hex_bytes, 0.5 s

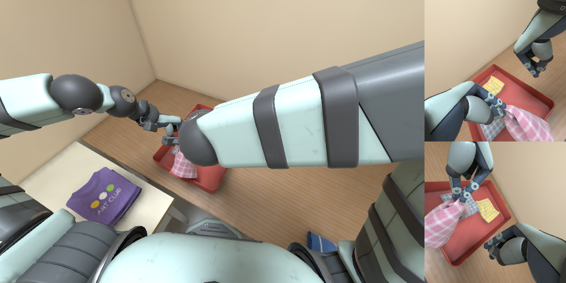R -1 387 214, -2 97 -23, 30 22 93, 0, tips 14 42 100, 23 42 105, 4 34 102, -8 34 51. L -108 385 270, 20 92 -32, -58 -15 -80, 0, tips 11 -33 105, 21 -39 105, 4 -42 105, -8 -36 47. Base. Head 5 55. Camera 638, 0 82 57, 100 0 0

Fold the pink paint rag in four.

8167FB800800800800FFF8008008008008008008008008008008008007ED80C7FE800800800FFF8008008008008008008008008008008008007E1708725800800
